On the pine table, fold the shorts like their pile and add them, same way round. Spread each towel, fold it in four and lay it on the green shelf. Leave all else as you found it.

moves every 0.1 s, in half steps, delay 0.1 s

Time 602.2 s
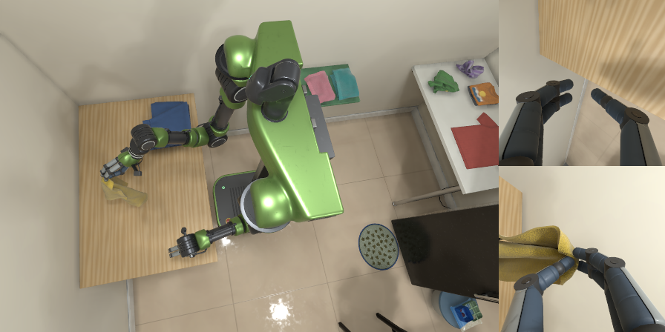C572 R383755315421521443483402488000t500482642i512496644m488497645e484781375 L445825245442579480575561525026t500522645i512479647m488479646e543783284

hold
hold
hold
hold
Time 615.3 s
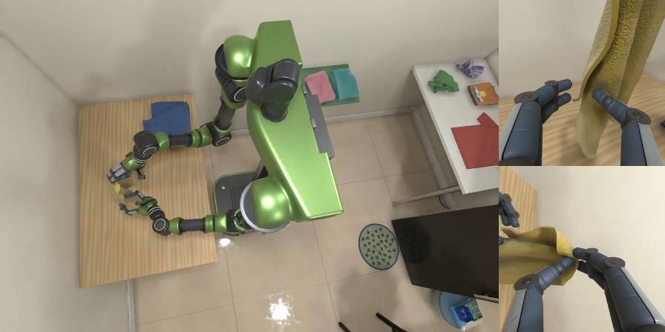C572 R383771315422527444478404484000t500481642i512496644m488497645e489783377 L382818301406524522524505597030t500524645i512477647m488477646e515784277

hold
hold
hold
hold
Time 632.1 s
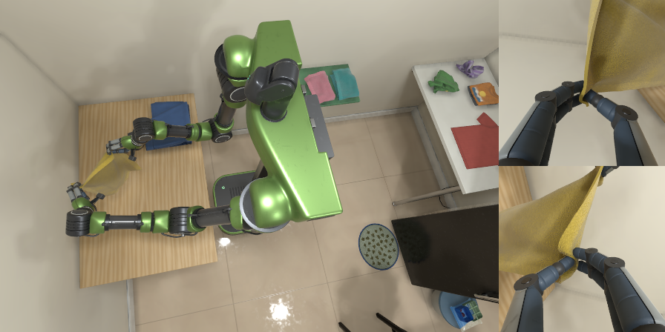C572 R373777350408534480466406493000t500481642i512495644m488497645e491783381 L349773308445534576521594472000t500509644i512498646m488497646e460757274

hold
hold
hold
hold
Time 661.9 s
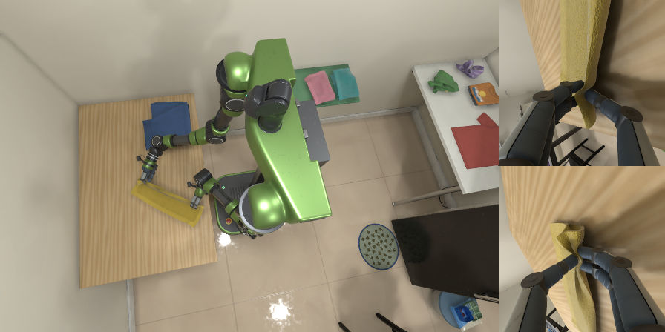C572 R387872340472577442535564568000t500487644i512503645m488503645e485800386 L456872305466564432529576557000t500512643i512496647m488497645e530802274

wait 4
R502500498 L502498498
hold
hold
hold
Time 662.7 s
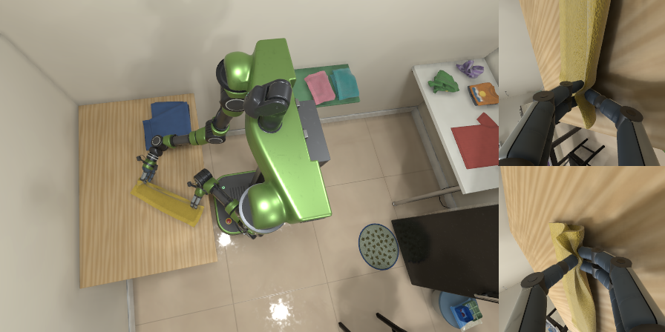C572 R387872340472577442534564568000t500487644i512503645m488503645e484799386 L456872304466565432529576558000t500512643i512496647m488497645e530802274

R502496500t500528484m500480489 Lt500475486m500522488
Rt500520490i500487493m500489494 L502498500t500482491i500515491m500513492
R502494500t500504498i500504499m500505499 L502496500t500497499i500497497m500496498
R502494500t500493501i500516501m500516501 L502494500t500509503i500485500m500484501
R502494500t500490502i500518502m500518502 L502494500t500512503i500483500m500483501
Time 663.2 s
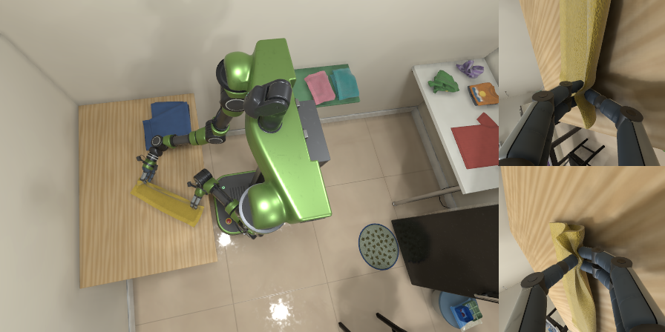C572 R387872339472577442534564568001t500487644i512505645m488505645e485799386 L456872304466565432529576558000t500511642i512494646m488495645e530802274

R502494502t500489502i500516501m500516502 L502494500t500513504i500484501m500484502
R505494505t500495501i500507501m500507501 L505494505t500505501i500493501m500493501
R509494513t500499500i500501500m500501500 L509494513i500499500m500499500
R512490520t500501500 L512490520
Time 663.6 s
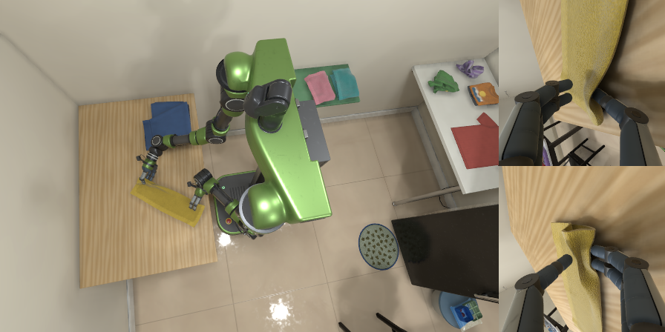C572 R387871340472577442534564568028t500477646i512522646m488522646e485800386 L456871304466565432529576558027t500523646i512478646m488479647e531802274

R515484525 L513484526t500499500
R516474529 L516476529i500501500
R516464529 L516466529
R516458527 L516458527
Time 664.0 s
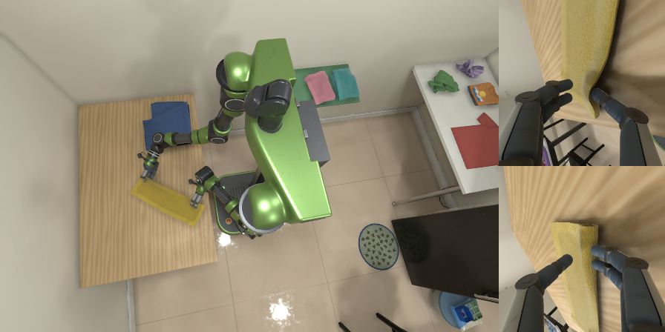C572 R388870343472576442534564568027t500478646i512522647m488522646e488800387 L458870307466565432529576558027t500523646i512478646m488479647e530802274

R515452524 L513452524
R512452518 L512454520
R509458513 L509458515
R505470507 L505470507
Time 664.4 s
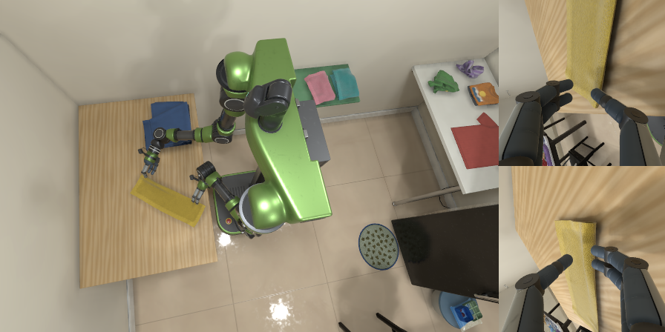C572 R391862347472576442534564568027t500478646i512522647m488522646e494801387 L460862312466565432529576558026t500522646i512479646m488479646e529802275

R505484503
hold
L502498500
hold
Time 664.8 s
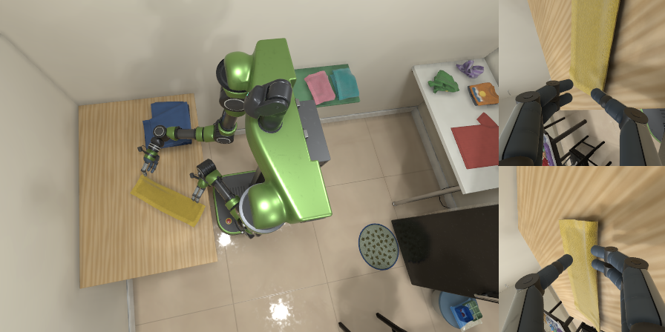C572 R391859348472577442534564568027t500478646i512522647m488522646e495801387 L461859313466565432529576558026t500522646i512479646m488479646e529802275

hold
R503494495505492503500t500491500i500508500m500508500 L501492485500504500500
R506488489509482504500t500483500i500517500m500517500 L498484472502508500500
R507484484515472505500t500476500i500524500m500524500 L496476458504512499500
R510482480517468505500t500481500i500520500m500520500 L494474450504516497500
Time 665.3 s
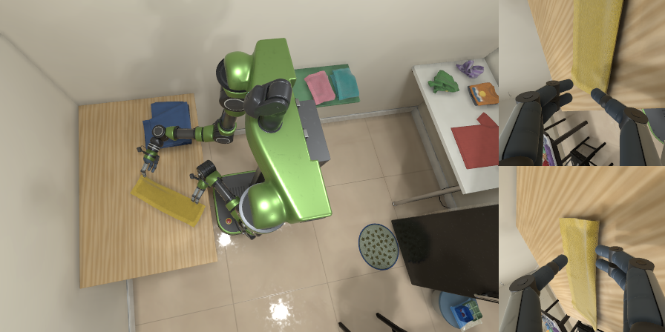C572 R391858348473577443531563571041t500470646i512528647m488528647e495801387 L460858312465565432530576557026t500522646i512479646m488479646e530802274

R512484477517466505500 L493472446504518497500
R511482475518464507500 L493472444504518497500
R513484473520462506500 L492474442504518499500
R515486473520460506500 L490474441504520499500
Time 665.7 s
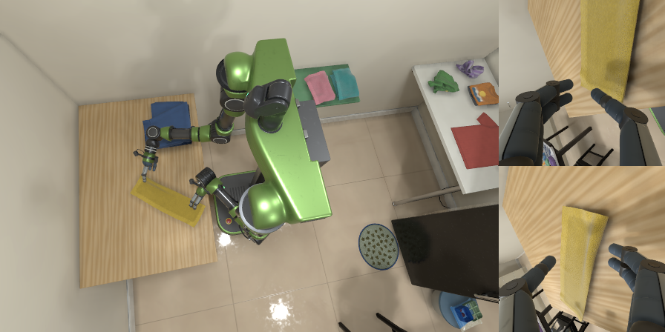C572 R393856344482582446513556582079t500452646i512547647m488547647e491801387 L459853303459567438537574556026t500522646i512479646m488479646e536801268

R516488470522460506500 L490476439504520497500
R518490468522458506500 L489478437504520497500
R520492465522458508500 L489480435504520497500
R521496463522456508500 L487482433504522497500
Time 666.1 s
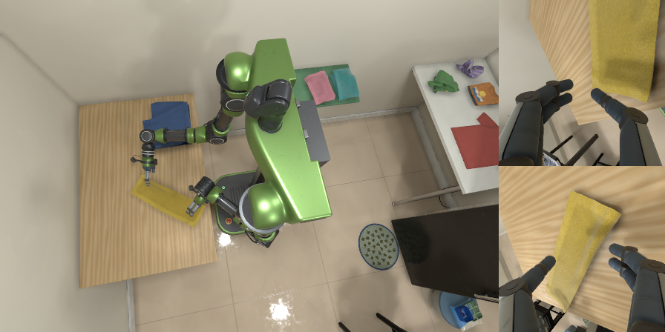C572 R395854340489587452495547588079t500451646i512548647m488548647e486800386 L457850294455569444544572554026t500522646i512479646m488479646e544800265

R524498458522456508500 L487484433502522498500
R525498454522456508500 L485484434502522498500
R529500451522456508500 L485486434502522498500
R531500451522456508500 L483486434504522497500
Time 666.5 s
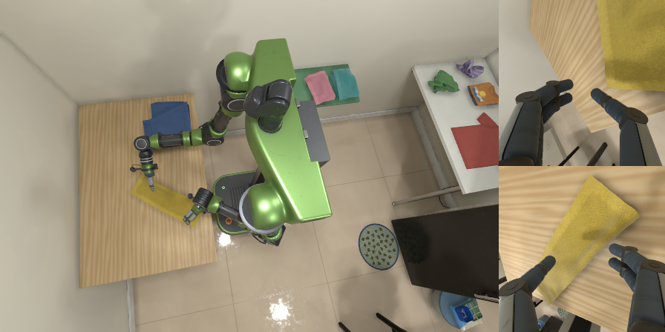C572 R399854333496593463469534589079t500451646i512548647m488548647e482799383 L454847283449571452552570549026t500522646i512479646m488479646e552798266

R531502451522456506500 L484488432503522495500
R531502451522458506500 L484490432503522495500
R529502451522458506500 L484492432503522495500
R531504453522458508500 L484494432501522496500
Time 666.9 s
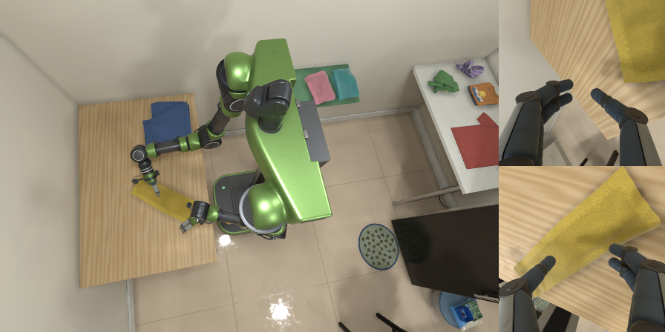C572 R404854325500597474447522582079t500451646i512548647m488548647e478797379 L451845272445574460560568543026t500522646i512479646m488479646e556797272

R530508457522458508500 L484496432501522496500
R531514459522460508500 L484498432501522496500
R529520463520462508500 L487498433503522495500
R529524463520462508500 L487498433503520495500
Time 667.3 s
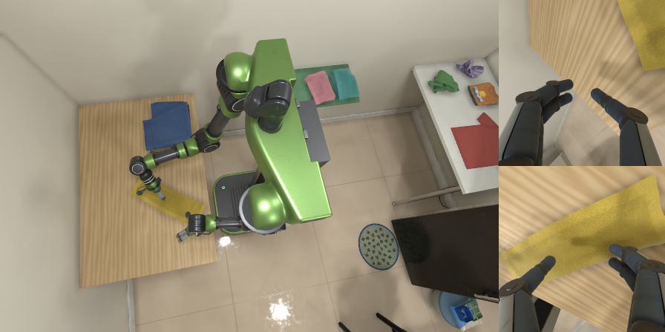C572 R409856319500599486429510570079t500451646i512548647m488548647e475796373 L448845261443576468566565536026t500522646i512479646m488479646e554798279

R528528466520464506500 L487498435501520496500
R528530468520466506500 L487498437501520496500
R527530472518468507500 L490498441501518496500
R525528474516470507500 L491498445501516496500
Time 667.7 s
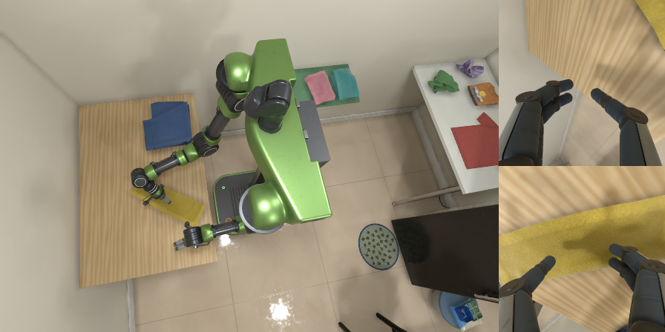C572 R412860314498600496418501557079t500451646i512548647m488548647e474794368 L446845252442577475571563530026t500522646i512479646m488479646e549799284

R519520482511478504500 L494498462501512496500
hold
hold
hold
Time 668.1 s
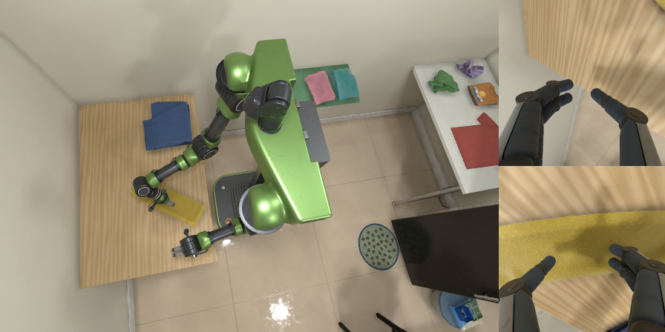C572 R415864310496600503411495545079t500451646i512548647m488548647e473793364 L444845245442579481575561525026t500522646i512479646m488479646e543800284

R502500502
hold
R502500502
hold
R503500504 L500500502
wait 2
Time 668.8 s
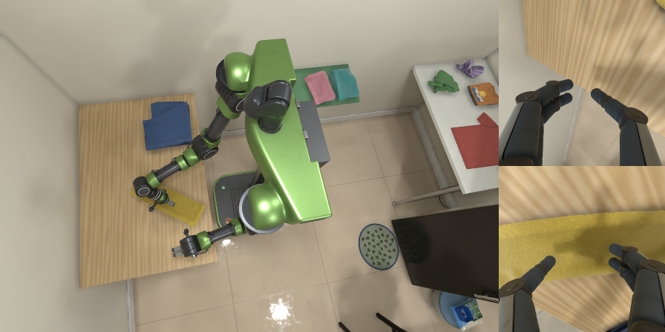C572 R416864310496600503411495544079t500451646i512548647m488548647e473793364 L444845245442579481575561525026t500522646i512479646m488479646e543801284

L500498502
hold
hold
R502514502 L502498502
R503528504498500498500
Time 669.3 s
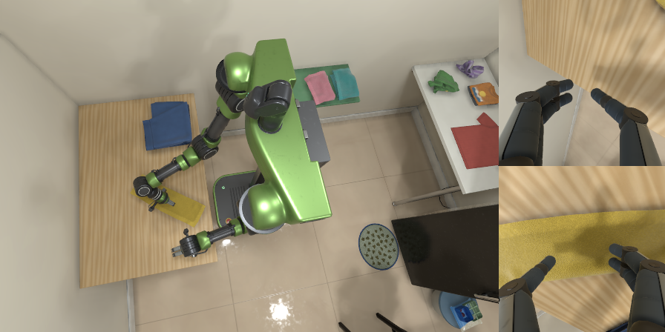C572 R416865311496600503411495544079t500451646i512548647m488548647e473793364 L444845245442579481575561525026t500522646i512479646m488479646e543801284

R503540504
R503544505497500496500
R503546505
R503542505
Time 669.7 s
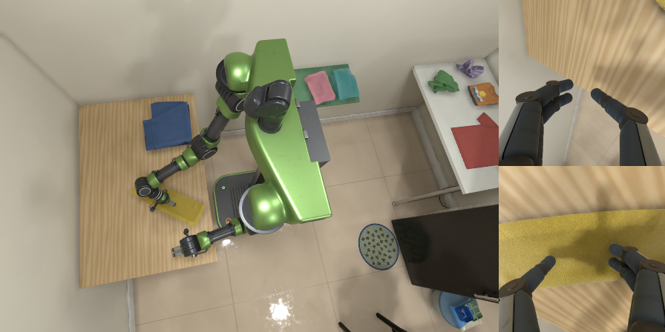C572 R416871311497600502410497544079t500451646i512548647m488548647e472793364 L444845245442579481575561525026t500522646i512479646m488479646e543801284

R501530504500500498500
hold
hold
hold
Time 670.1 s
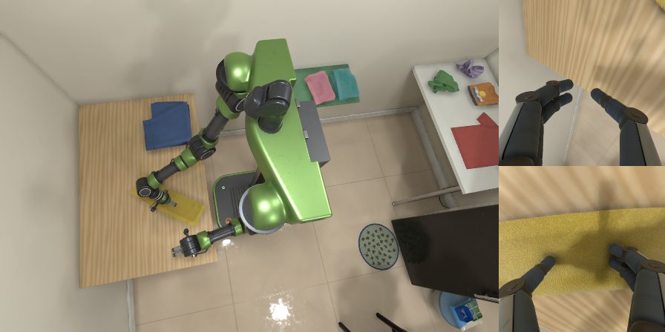C572 R416875311498600501410498544080t500451646i512548647m488548647e470791363 L444845245442579481575561525026t500522646i512479646m488479646e543800284

hold
Rt500504500i500496500m500496500
Ri500495500m500495500
Rt500505500
Rt500505500i500495500m500495500
Rt500505500i500495500m500495500
Rt500505500i500495500m500495500
Rt500505500i500495500m500495500
Rt500505500i500495500m500495500
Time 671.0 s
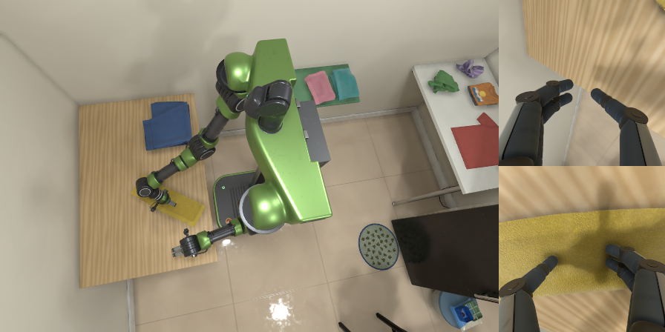C572 R416875311498600501410498545071t500455645i512543646m488543646e470791363 L444845245442579481575561525026t500522646i512479646m488479646e543801284

Rt500505500i500495500m500495500
Rt500505500i500495500m500495500
Rt500505500i500495500m500495500
Rt500505500i500495500m500495500
Rt500505500i500495500m500495500
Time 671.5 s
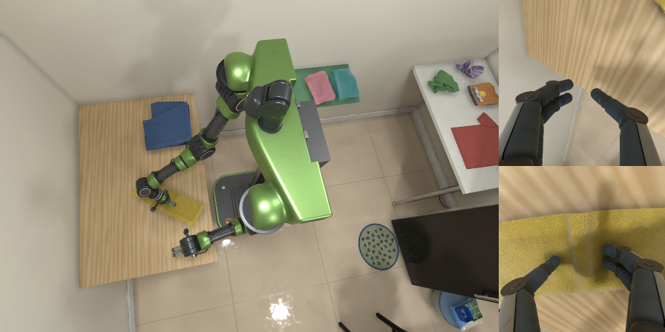C572 R416875311498600501410498545060t500460645i512537646m488537646e470791363 L444845245442579481575561525026t500522646i512479646m488479646e543801284

Rt500505500i500495500m500495500
Rt500505500i500495500m500495500
Rt500505500i500495500m500495500
Rt500505500i500495500m500495500
Rt500505500i500495500m500495500
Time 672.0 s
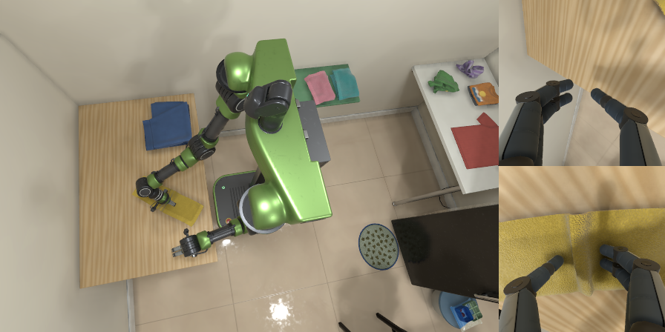C572 R416875311498600501410498545051t500465645i512533646m488533646e470791363 L444845245442579481575561525026t500522646i512479646m488479646e543801284

Ri500495500m500495500
Rt500505500i500495500m500495500
Ri500495500m500495500
Rt500505500i500495500m500495500
Rt500505500i500495500m500495500
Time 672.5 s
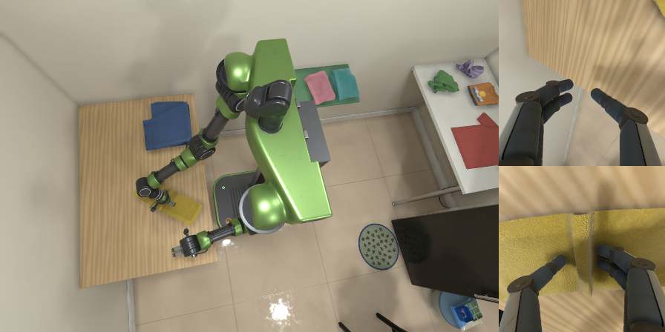C572 R416875311498600501410498545044t500468645i512529646m488529646e470791363 L444845245442579481575561525026t500522646i512479646m488479646e543801284

Ri500495500m500495500
Rt500505500i500495500m500495500
Ri500495500m500495500
Rt500504500i500495500m500495500
